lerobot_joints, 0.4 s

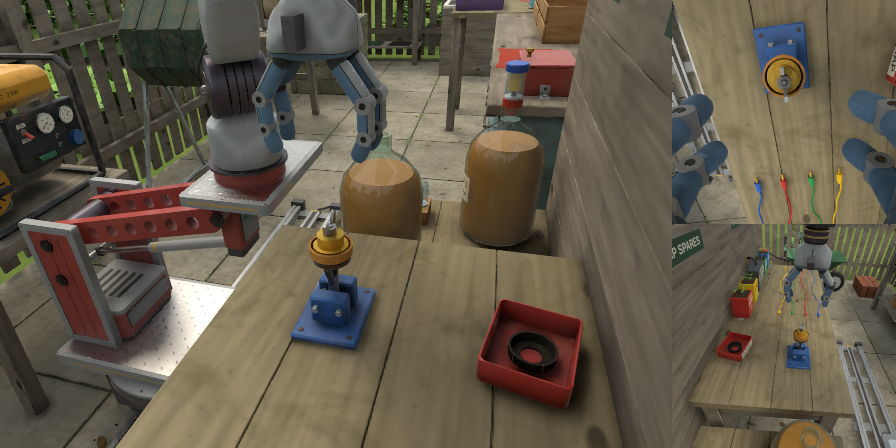R joints 51 14 97 0 69 -45, 631 -395 261, 1 0 -100, 99 -11 1, 88, tips 18 -54 146, 18 50 147, -18 50 147, -18 -50 147. Torso joints 327. Base. Camera 804 -867 452, -28 81 -52, 95 30 -5
{"j1.pos": 50.8, "j2.pos": 14.1, "j3.pos": 96.7, "j4.pos": 0.2, "j5.pos": 68.6, "j6.pos": -44.6, "grip.pos": 69, "thumb_x.pos": 18.4, "thumb_y.pos": -53.6, "thumb_z.pos": 146.5, "index_x.pos": 18.4, "index_y.pos": 49.9, "index_z.pos": 146.5, "middle_x.pos": -18.4, "middle_y.pos": 49.8, "middle_z.pos": 146.5, "ring_x.pos": -18.4, "ring_y.pos": -49.8, "ring_z.pos": 146.9, "t1.pos": 326.9, "forward.pos": 0.0, "left.pos": 0.0, "turn_left.pos": 0.0}

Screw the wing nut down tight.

{"j1.pos": 50.8, "j2.pos": 13.9, "j3.pos": 95.9, "j4.pos": 0.2, "j5.pos": 69.7, "j6.pos": -44.6, "grip.pos": 95, "thumb_x.pos": 18.4, "thumb_y.pos": -71.1, "thumb_z.pos": 147.1, "index_x.pos": 18.4, "index_y.pos": 68.7, "index_z.pos": 146.6, "middle_x.pos": -18.4, "middle_y.pos": 69.1, "middle_z.pos": 146.7, "ring_x.pos": -18.4, "ring_y.pos": -69.1, "ring_z.pos": 147.0, "t1.pos": 326.9, "forward.pos": 0.0, "left.pos": 0.0, "turn_left.pos": 0.0}
